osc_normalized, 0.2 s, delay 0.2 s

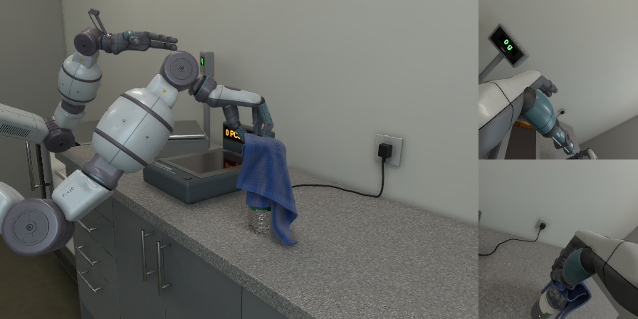R 969 -309 216, 34 -5 -94, 93 -16 34, 0, tips 23 47 154, 30 65 156, 6 61 152. L 777 162 448, 47 -88 -10, -88 -47 0, 119, tips 21 13 152, 30 -130 154, 6 -130 154. Camera 644 -1240 446, 28 92 -27, 96 -29 2

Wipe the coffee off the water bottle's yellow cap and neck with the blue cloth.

[0.006, -0.014, 0.092, 0.000, 0.000, 0.000, 1.00, 0.000, 0.000, 0.000, 0.000, 0.000, 0.000, 0.000, 0.000, 0.000, 0.000, 0.000, 0.000, 0.000, 0.000, 0.000, -1.00, 0.000, 0.000, 0.000, 0.000, 0.000, 0.000, 0.000, 0.000, 0.000]
